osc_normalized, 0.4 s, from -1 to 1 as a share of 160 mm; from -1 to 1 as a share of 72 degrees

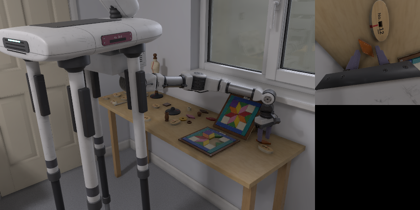R 683 -484 31, -1 0 -100, -93 36 1, 45. Base. Camera -643 -947 741, 69 62 -36, 66 -75 -4

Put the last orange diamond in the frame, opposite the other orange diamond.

[0.018, -0.003, -0.072, -0.001, -0.003, 0.029, 0.18, 0.000, 0.000, 0.000]
